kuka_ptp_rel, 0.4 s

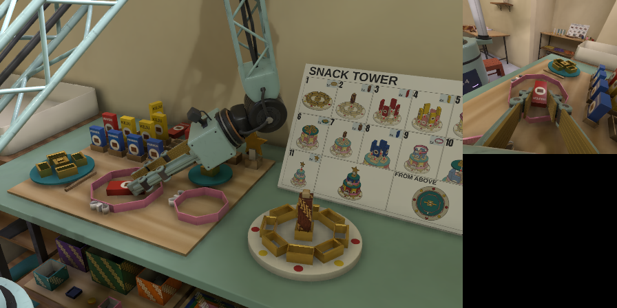R joints 17 48 118 39 71 11, 527 59 37, -43 75 -50, 87 50 0, 39. Torso joints 19. Camera -140 -580 551, 77 45 -45, 49 -87 -4

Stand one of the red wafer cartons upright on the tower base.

PTP_REL {A1 0.17, A2 -5.47, A3 0.41, A4 -1.52, A5 2.61, A6 3.57}
GRIP(35.0)
